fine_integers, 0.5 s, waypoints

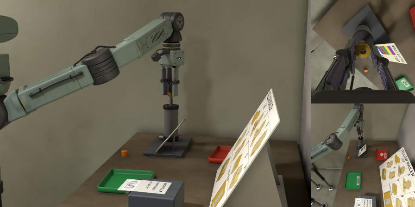R 666 438 1021, 0 0 -100, 84 -55 0, 29. Base. Camera 1170 -1225 1313, -32 93 -19, 95 32 0
66571,43756,102070,-27604,-14970,0,2936,0,0,0

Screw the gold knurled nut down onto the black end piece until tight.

66491,43803,101183,-27562,-14953,47,2004,1,-1,0
